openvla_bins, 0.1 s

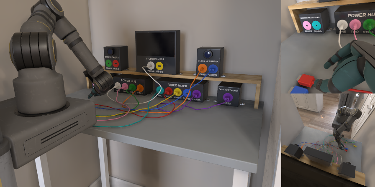R -226 11 1125, -67 50 54, 51 -22 83, 16, tips 13 19 105, 13 58 105, 5 37 63. Base. Camera 363, -3 -96 -28

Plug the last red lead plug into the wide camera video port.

128 128 128 128 128 128 50 128 128 128 128 128 128 128 128 128 128 128 128
